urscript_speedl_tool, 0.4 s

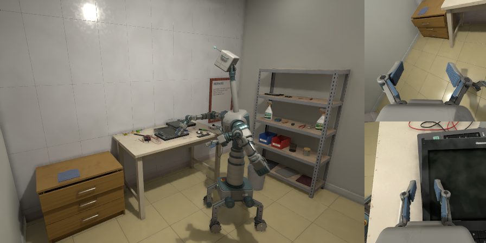R -48 731 2128, -57 73 -38, -55 0 83, 43. L 183 540 1303, -86 49 16, 40 44 80, 96. Base. Camera 1532, 0 27 96, 100 0 0

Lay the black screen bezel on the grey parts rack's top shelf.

speedl(in_tool([0.003, -0.002, -0.005, 0.00, 0.01, 0.00]), a=5) # right
rq_move(255) # right
speedl(in_tool([0.000, 0.000, 0.000, 0.00, 0.00, 0.00]), a=5) # left
rq_move(0) # left
set_base([0.000, 0.000, 0.000])
